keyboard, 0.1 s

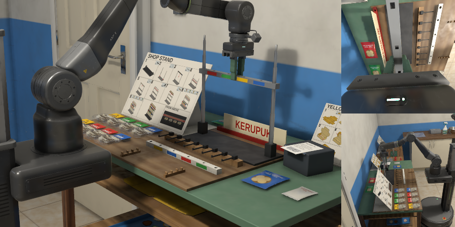R 235 349 1820, -2 100 -1, -78 -2 -63, 21. Base. Camera 617, 0 26 97, 100 -1 0

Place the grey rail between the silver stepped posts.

> f14 x21
